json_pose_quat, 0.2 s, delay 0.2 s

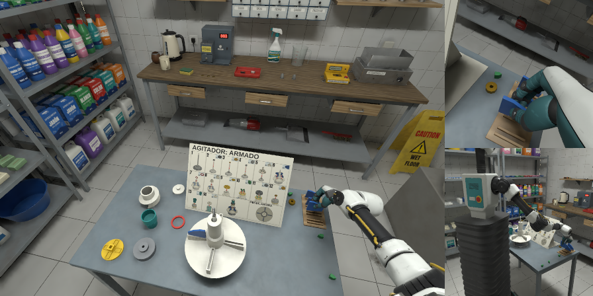R 418 -539 92, 14 31 -94, 90 -43 0, 0, tips 15 39 124, 24 53 126, 6 54 125, -10 42 57, -22 41 52. Base. Head -18 42. Camera 70 -32 845, 71 -23 -67, -31 -95 0
{"arm": {"position": [0.418, -0.539, 0.092], "rotation": [0.095, -0.832, -0.527, -0.145], "gripper": 0.000, "thumb": [0.015, 0.039, 0.124], "index": [0.024, 0.053, 0.126], "middle": [0.006, 0.054, 0.125], "ring": [-0.010, 0.042, 0.057], "little": [-0.022, 0.041, 0.052]}, "base": [0.000, 0.000, 0.000], "head": [-0.313, 0.734]}

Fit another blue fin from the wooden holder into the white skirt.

{"arm": {"position": [0.406, -0.437, 0.141], "rotation": [0.143, -0.711, -0.674, -0.141], "thumb": [0.021, 0.080, 0.099], "index": [0.018, 0.031, 0.114], "middle": [0.005, 0.035, 0.113], "ring": [-0.011, 0.042, 0.057], "little": [-0.022, 0.042, 0.051]}}
